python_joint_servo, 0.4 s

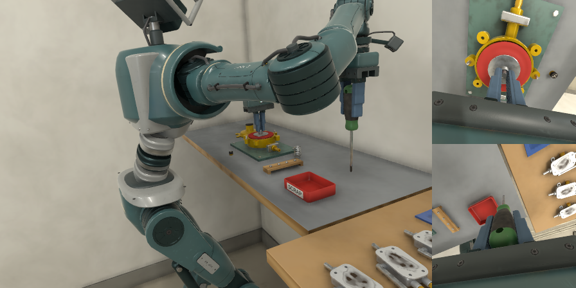R joints 109 90 -87 118 -79 111 -131, 319 -418 229, -2 -1 -100, -32 -95 2, 32. L joints 88 30 -94 107 87 -86 -19, 414 79 85, 0 -1 -100, -99 11 0, 10. Torso joints 400. Base. Camera -234 -866 380, 41 87 -29, 88 -45 -11
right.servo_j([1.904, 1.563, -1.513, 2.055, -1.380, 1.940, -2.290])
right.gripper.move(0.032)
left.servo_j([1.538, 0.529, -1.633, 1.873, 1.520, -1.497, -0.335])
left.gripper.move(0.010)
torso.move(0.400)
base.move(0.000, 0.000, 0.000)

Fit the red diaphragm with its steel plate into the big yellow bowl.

right.gripper.move(0.000)
left.servo_j([1.525, 0.527, -1.641, 1.869, 1.505, -1.487, -0.335])
left.gripper.move(0.000)
